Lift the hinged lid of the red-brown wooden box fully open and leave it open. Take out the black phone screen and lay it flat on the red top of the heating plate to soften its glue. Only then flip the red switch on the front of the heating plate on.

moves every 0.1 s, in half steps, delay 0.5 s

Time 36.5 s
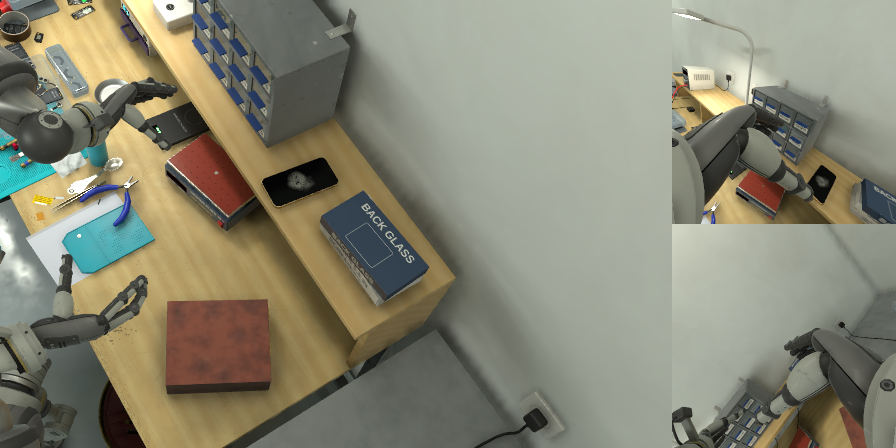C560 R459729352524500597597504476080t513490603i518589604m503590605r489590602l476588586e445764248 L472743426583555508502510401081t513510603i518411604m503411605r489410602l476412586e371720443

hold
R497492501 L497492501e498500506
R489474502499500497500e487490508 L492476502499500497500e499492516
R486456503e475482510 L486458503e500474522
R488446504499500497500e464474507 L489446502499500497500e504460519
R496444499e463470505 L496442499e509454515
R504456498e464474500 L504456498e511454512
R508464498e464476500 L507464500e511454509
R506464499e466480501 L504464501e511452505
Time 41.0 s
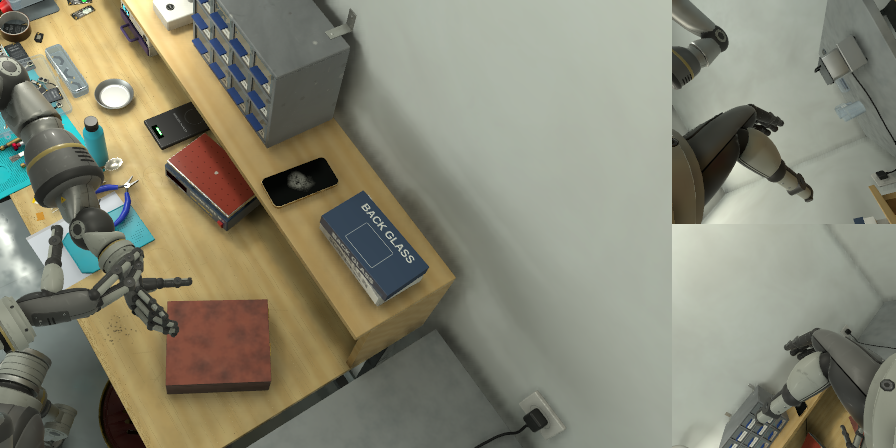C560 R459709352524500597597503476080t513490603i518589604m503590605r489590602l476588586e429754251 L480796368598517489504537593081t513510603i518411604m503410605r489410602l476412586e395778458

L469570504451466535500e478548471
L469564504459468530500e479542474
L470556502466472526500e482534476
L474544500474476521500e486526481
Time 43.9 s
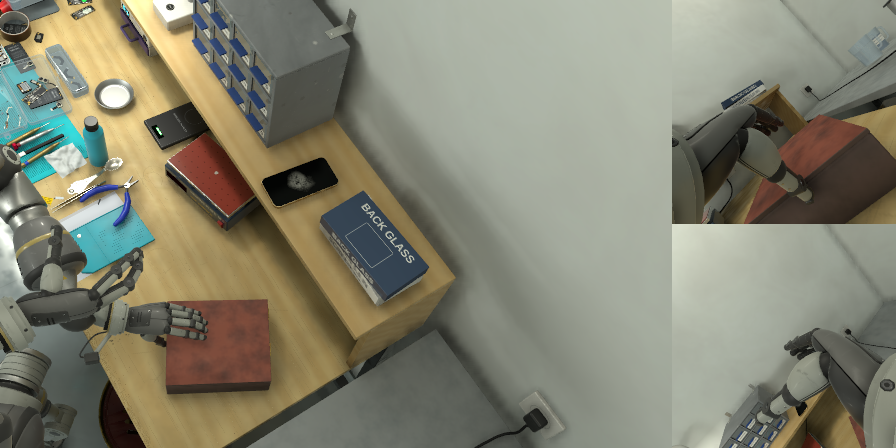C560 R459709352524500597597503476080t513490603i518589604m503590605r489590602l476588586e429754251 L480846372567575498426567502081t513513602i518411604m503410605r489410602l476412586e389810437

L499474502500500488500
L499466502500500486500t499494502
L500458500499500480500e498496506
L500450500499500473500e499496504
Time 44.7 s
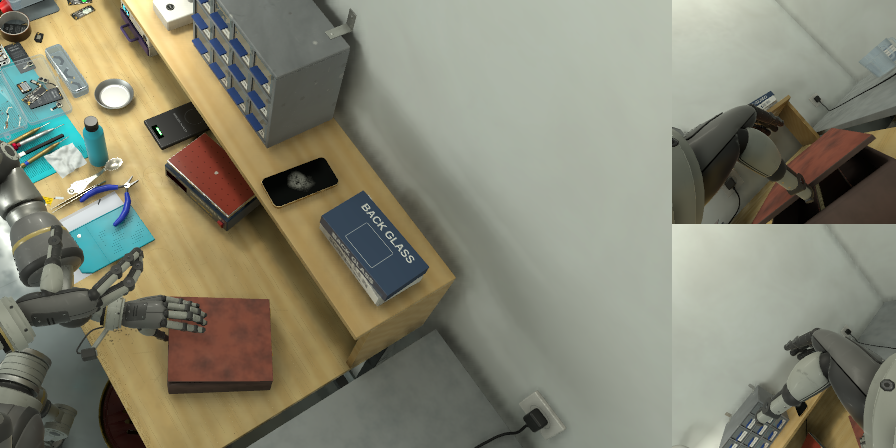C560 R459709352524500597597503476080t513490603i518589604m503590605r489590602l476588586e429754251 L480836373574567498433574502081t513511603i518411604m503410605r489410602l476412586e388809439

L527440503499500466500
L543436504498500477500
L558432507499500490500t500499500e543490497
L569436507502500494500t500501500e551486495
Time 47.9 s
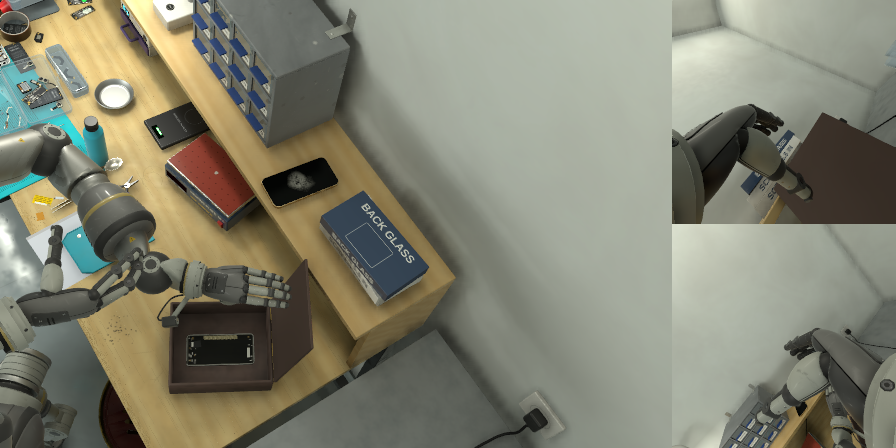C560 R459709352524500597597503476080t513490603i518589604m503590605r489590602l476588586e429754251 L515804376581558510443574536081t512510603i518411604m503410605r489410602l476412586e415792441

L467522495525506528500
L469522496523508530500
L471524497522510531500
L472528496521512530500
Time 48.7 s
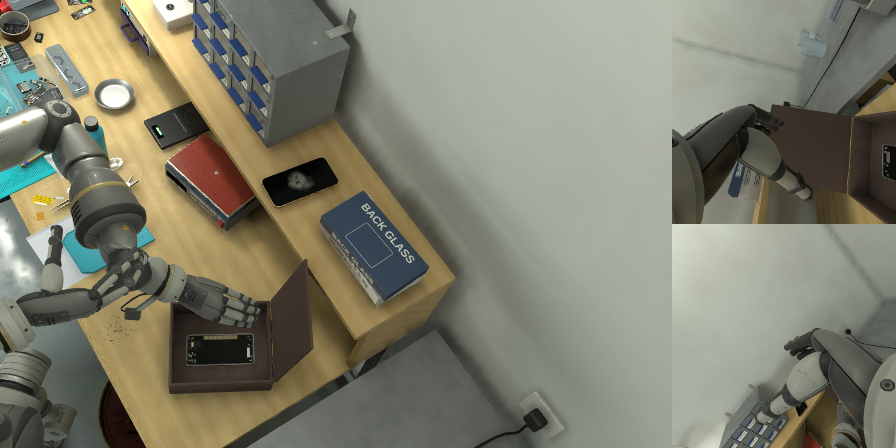C560 R459709352524500597597503476080t513490603i518589604m503590605r489590602l476588586e429754251 L500813375555578530426529560081t512510603i518411604m503410605r489410602l476412586e419782444

L490536501503526528500
L494536501500526526500m500501500r500501500l500501501
L499536502494528524500
L503534502489528524500t500499501i500501501m500502500r500501500
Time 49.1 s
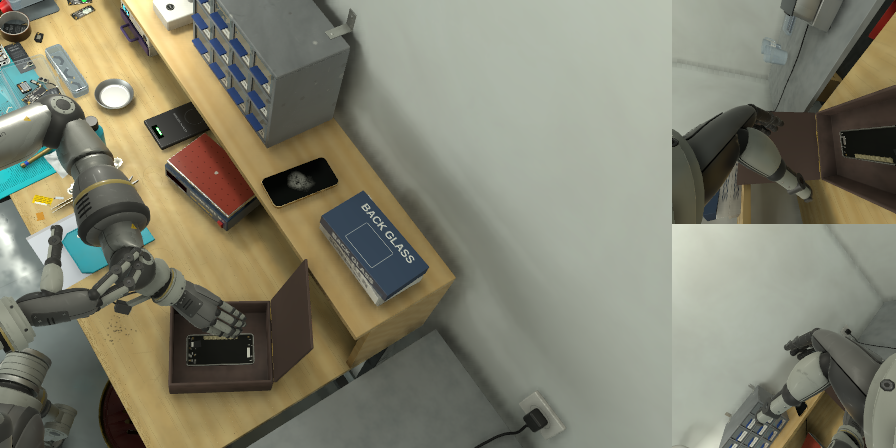C560 R459709352524500597597503476080t513490603i518589604m503590605r489590602l476588586e429754251 L494820375539585535432502573081t512510603i518412604m503411605r489411602l476412586e422777444

L507534504487528523500m500501500
L508536503487528523500m500501500r500501500
L508534503486528522500
L508532503486528522500i500501500
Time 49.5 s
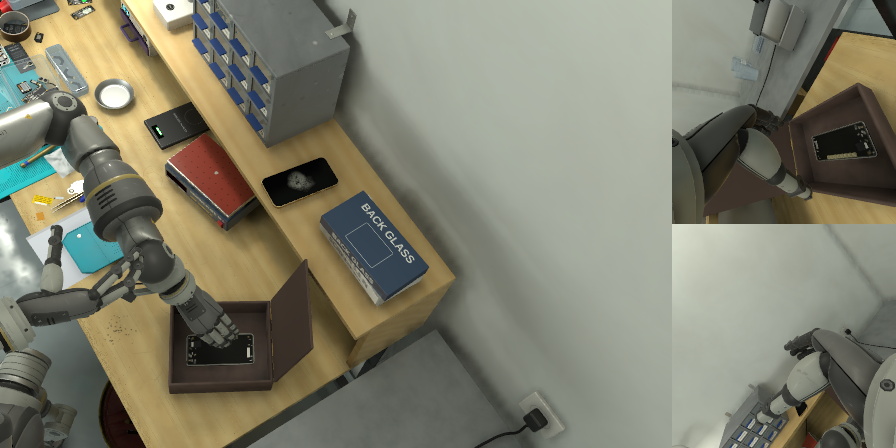C560 R459709352524500597597503476080t513490603i518589604m503590605r489590602l476588586e429754251 L492829374527592528449490585081t512509603i518412604m503412605r490412602l476413586e423775444

L509534504487528520500
L509532501485528519500m500501500l500501500
L507526500487524516500
L504520501491518513500
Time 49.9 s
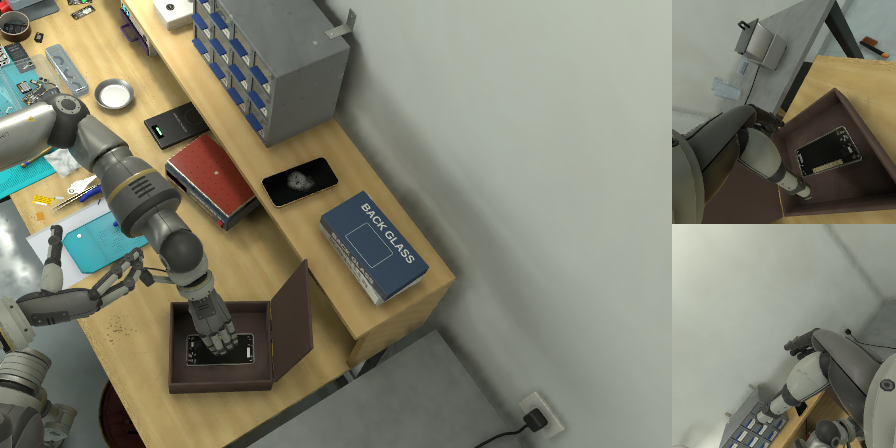C560 R459709352524500597597503476080t513490603i518589604m503590605r489590602l476588586e429754251 L493835375517597516467490594081t512508604i518413605m503413605r490413602l477414587e424776443

L500510500496510507500l500501501
L500504500
L500500500500500500500
Ll500499500
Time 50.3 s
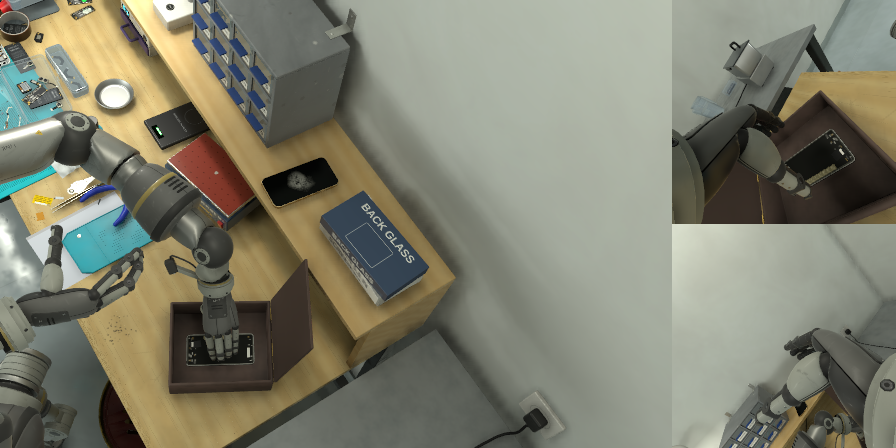C560 R459709352524500597597503476080t513490603i518589604m503590605r489590602l476588586e429754251 L495843375503600502490498599081t512508604i518414605m503414605r490413602l477415587e429781436

L500504500
L504520501
L509538501
L513552502500498500500
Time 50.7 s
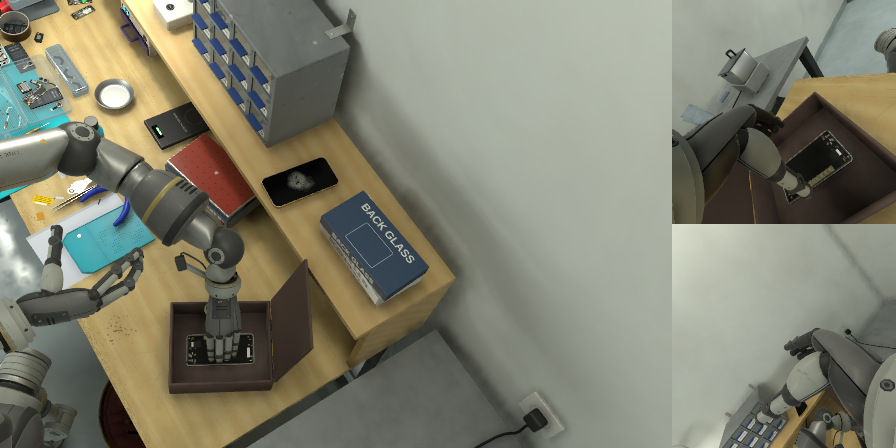C560 R459709352524500597597503476080t513490603i518589604m503590605r489590602l476588586e429754251 L495844375500600500494500600081t512508604i518414605m503414605r490413602l477415587e430782434

L514560500
L510556499
L504544501
L502530501
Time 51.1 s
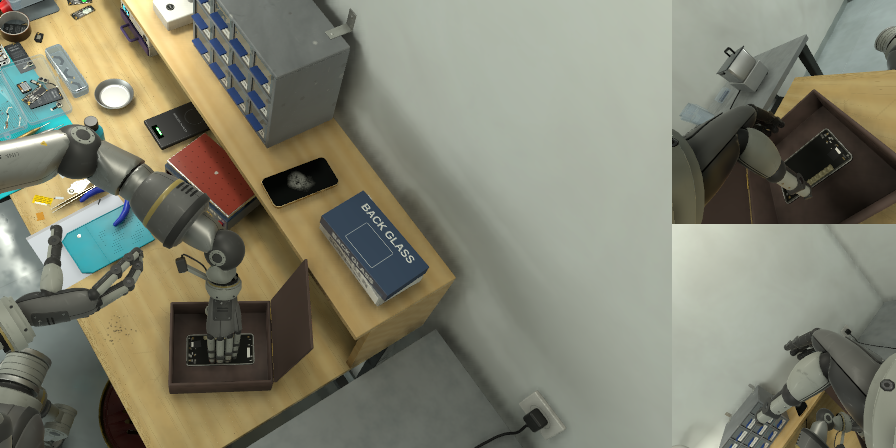C560 R459709352524500597597503476080t513490603i518589604m503590605r489590602l476588586e429754251 L496847375500600500494500600081t512508604i518414605m503414605r490413602l477415588e430783433

L500522500
L500518500
L498516499
hold
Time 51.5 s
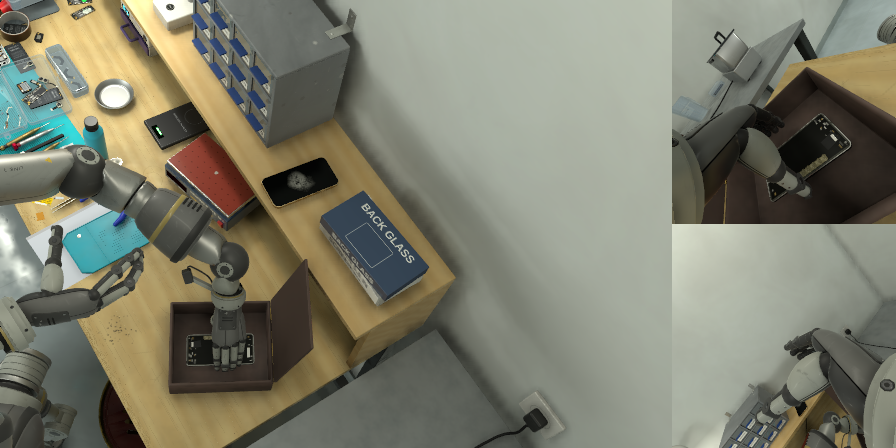C560 R459709352524500597597503476080t513490603i518589604m503590605r489590602l476588586e429754251 L498860375500600500493500600081t512508604i518414605m503414605r490413602l477415588e432790425

hold
Lt500499500m500499501
L499508502503500502500
hold
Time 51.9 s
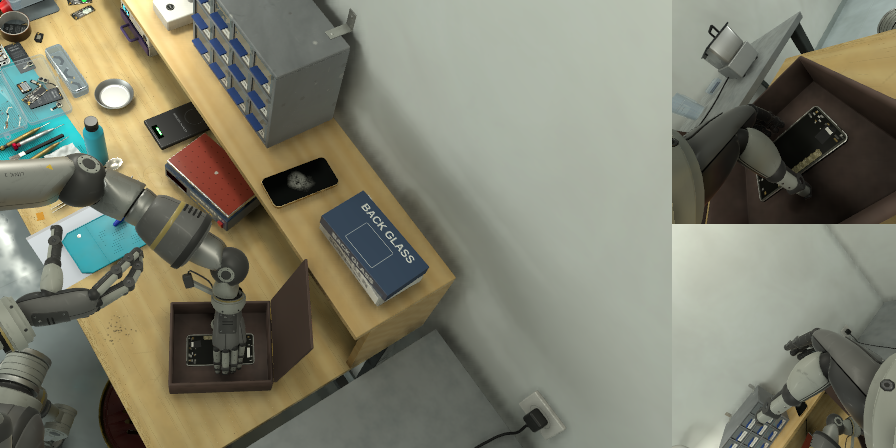C560 R459709352524500597597503476080t513490603i518589604m503590605r489590602l476588586e429754251 L498863375500600499493501600081t512508604i518414605m504414605r490413602l477415588e432792424

Lt501499500
L498504499m499499501e503492502
L498500499t500496501i500503501m499503501r500502500l500502501
L500500500t500493501i500507501m500506501r500505500l500504502
Li500506500m500505500l500505502
Lt500495500m500505500r500505500l500504502
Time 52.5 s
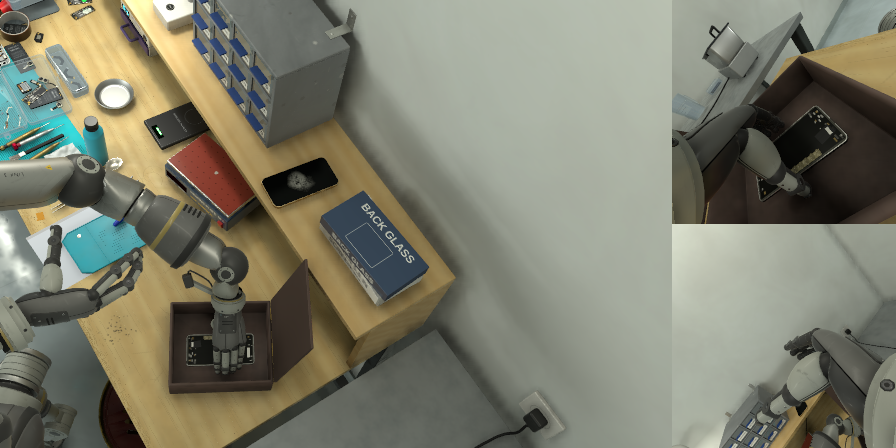C560 R459709352524500597597503476080t513490603i518589604m503590605r489590602l476588586e429754251 L498864375500600499493501600081t512507604i518414605m504414605r490413602l477415588e432792423

Lt500497500i500503500m500505500r500505500l500505502
Lt500497500i500505500m500505500r500505500l500505501
Lt500496500i500505500m500505500r500505500
Li500504500m500505500r500505500l500505500
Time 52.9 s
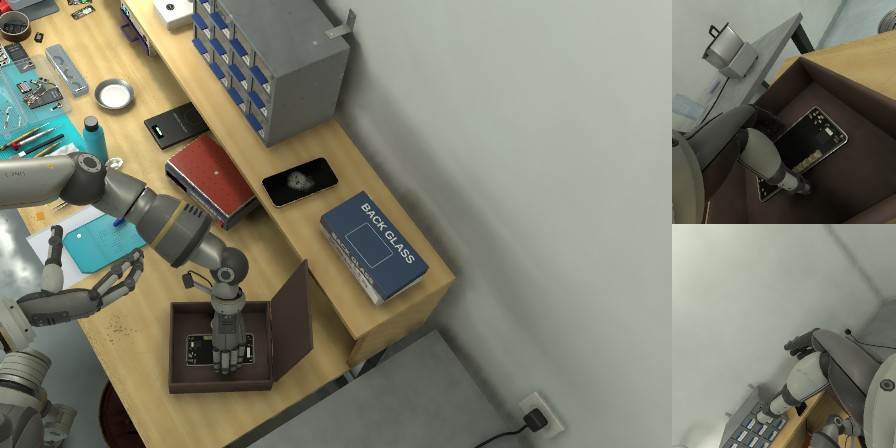C560 R459709351524500597597503476080t513490603i518589604m503590605r489590602l476588586e429754251 L498863375500600500493500600073t513503605i518419606m503416605r490416602l477419589e432791424

Lt500501500i500499500m500505500r500505500l499505500
Lm500505500r500505500l499505500
Lm500505500r500505500l500505500
Lm500505501r500505500l500505500
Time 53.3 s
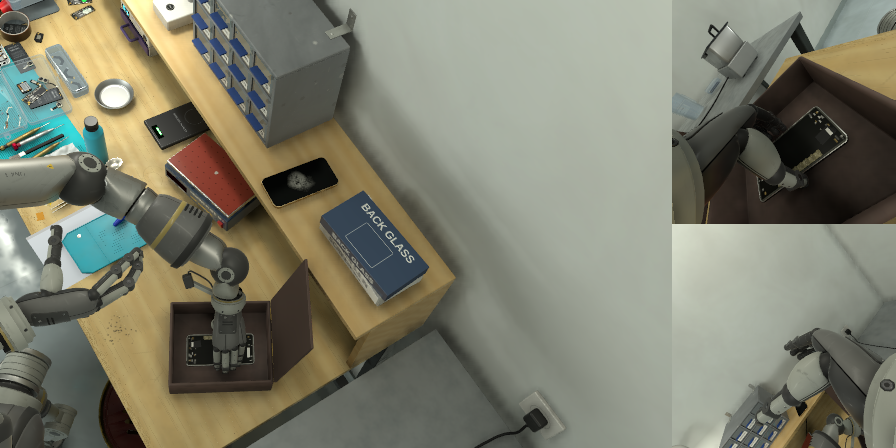C560 R459709352524500597597503476080t513490603i518589604m503590605r489590602l476588586e429754251 L498863375500600500493500600064t513498605i518424605m503420605r490422602l477426592e432791424

Lt500501500m500505501r500505500l500505500
Lm500505500r500505500l500505500
L499502502t500497500i500502500m500501500r500498500l500492500
Lt500492500i500504500m500501499
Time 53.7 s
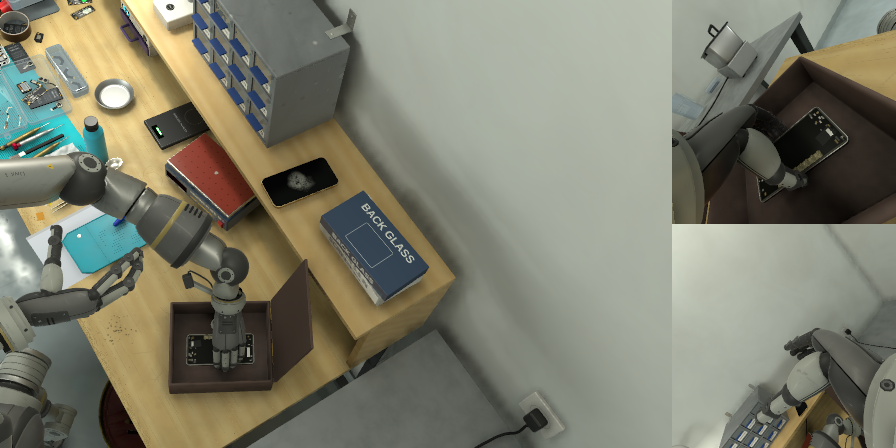C560 R459709352524500597597503476080t513490603i518589604m503590605r489590602l476588586e429754251 L498863375500600500493500600063t513499605i518423605m503424605r490428602l477432592e432791424

Lm500501500
Lt500493500i500504500m500503500r499500500l500499500
Lt500492500i500504500m500504500r500502500l500502500
Li500505500m500505500r500503500l500503500
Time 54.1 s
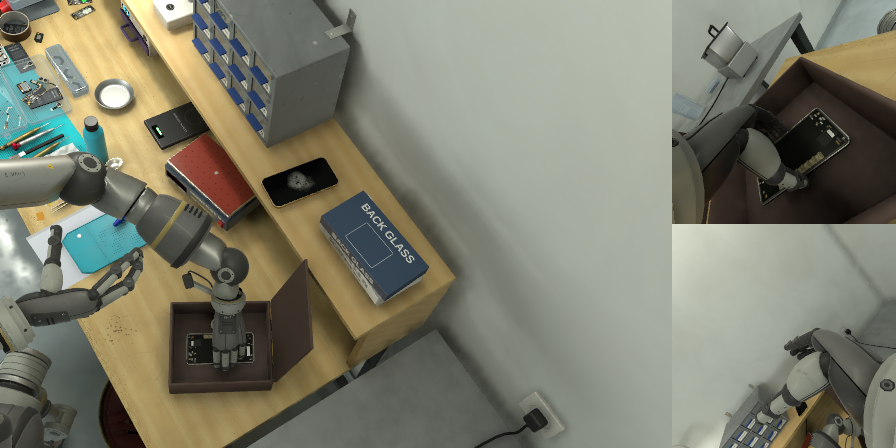C560 R459709352524500597597503476080t513490603i518589604m503590605r489590602l476588586e429754251 L498863375500600500493500600063t513500605i518423605m503427605r490434602l477438592e432791424

Lt500493500i500505500m500505500r500503500l500503500
Lr500503500l500503500
L500500500t500492500i500504500m500505500
L500494500t500491500i500504500
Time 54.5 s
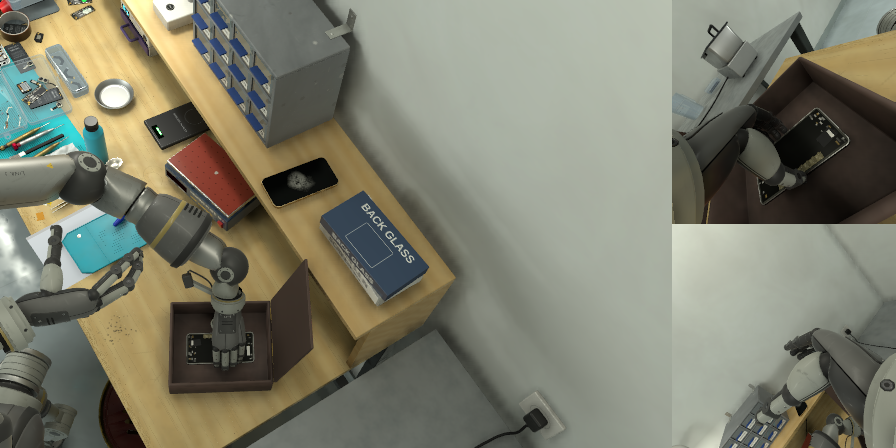C560 R459709352524500597597503476080t513490603i518589604m503590605r489590602l476588586e429754251 L498863375500600500493500600054t513494605i518427605m503428605r489432602l477430592e432790424

L500488500t501490500
L503478499t501489499i500504500m500505499
L501466498
L500456500t500487499i500505500m500506499
L500454500
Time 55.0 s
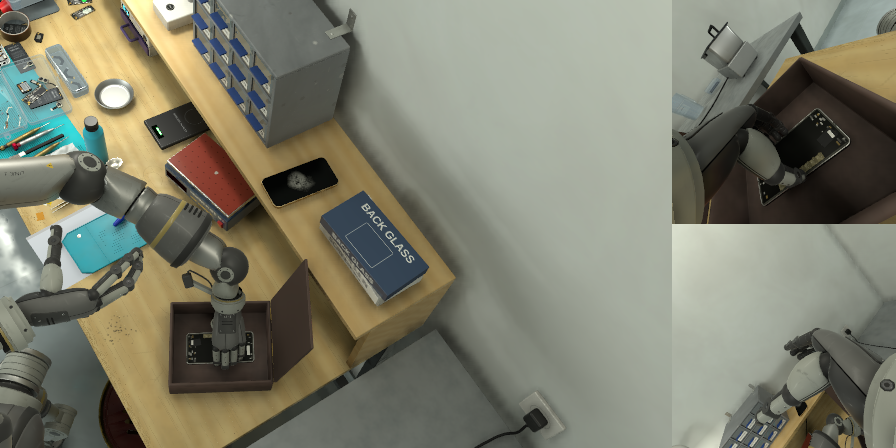C560 R459709352524500597597503476080t513490603i518589604m503590605r489590602l476588586e429754251 L498863375500600500493500600051t513493605i517431605m503429606r489435602l477433592e432790424

L500456500
L500464500
L502474501
L500486500
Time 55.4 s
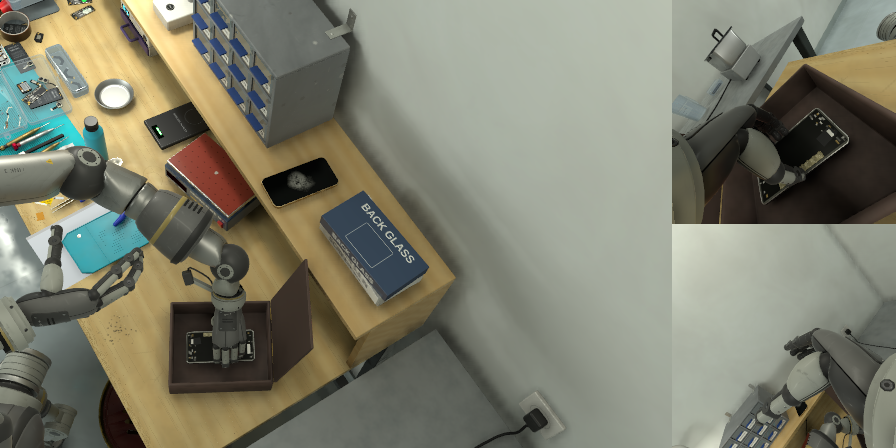C560 R459709352524500597597503476080t513490603i518589604m503590605r489590602l476588586e429754251 L498857375500600500493500600050t513492605i518430605m503429606r489435602l477433592e432787427

hold
hold
hold
L499490504500494500500
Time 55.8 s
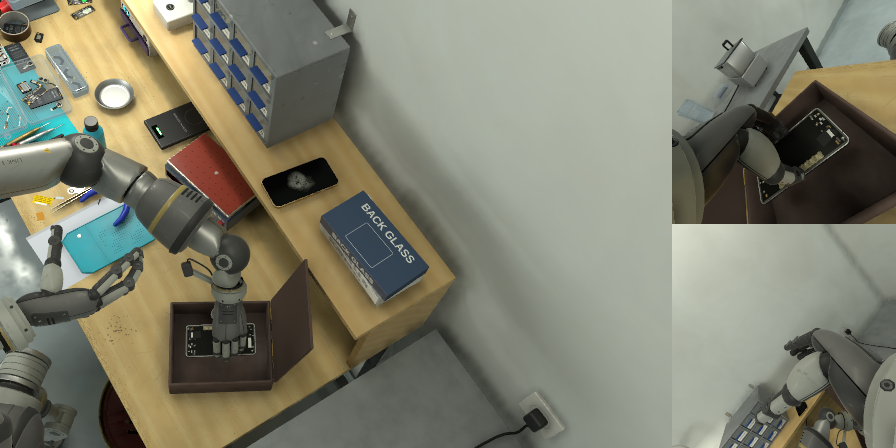C560 R459709352524500597597503476080t513490603i518589604m503590605r489590602l476588586e429754251 L498849375500600500493500600050t513492605i518430606m503428606r489435602l477433592e432785430

L498482511500486500500
L497482522500478500500
L496488528500470500500
L496492531498464499500e474480540
